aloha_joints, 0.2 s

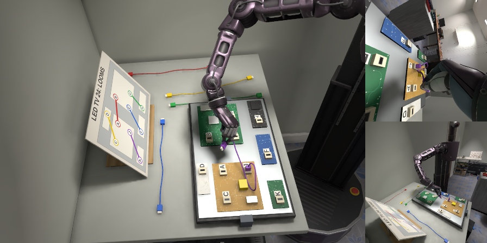R joints 23 75 -56 83 -33 38 41, 433 -348 134, 54 6 -84, 6 99 11, 0, tips 12 38 105, 13 51 105, 6 37 54, -8 36 48, -18 34 44. Torso joints 826. Base. Camera 1019 -71 1040, -50 -38 -78, -55 83 -6
[0.407, 1.303, -0.981, 1.454, -0.574, 0.671, 0.713, 0.00, 0.012, 0.038, 0.105, 0.013, 0.051, 0.105, 0.006, 0.037, 0.054, -0.008, 0.036, 0.048, -0.018, 0.034, 0.044, 0.826, 0.000, 0.000, 0.000]

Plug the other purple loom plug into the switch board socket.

[0.541, 1.320, -1.025, 1.495, -0.632, 0.755, 1.009, 0.00, 0.013, 0.048, 0.102, 0.014, 0.044, 0.103, 0.006, 0.037, 0.054, -0.008, 0.036, 0.048, -0.018, 0.035, 0.044, 0.826, 0.000, 0.000, 0.000]
